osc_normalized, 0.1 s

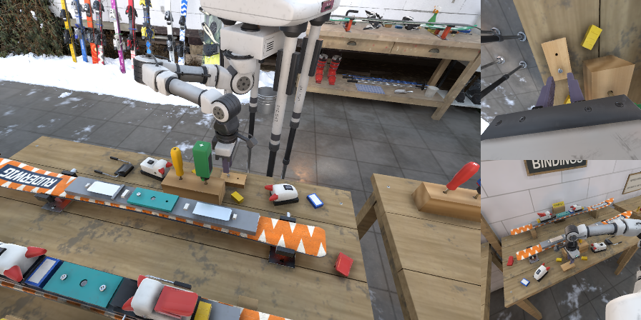R 574 193 75, 0 0 -100, 92 40 0, 25. Base. Camera 1003 531 604, -61 -41 -67, -58 82 3

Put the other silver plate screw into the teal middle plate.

[0.000, 0.000, -0.010, 0.000, 0.000, 0.000, 0.54, 0.000, 0.000, 0.000]
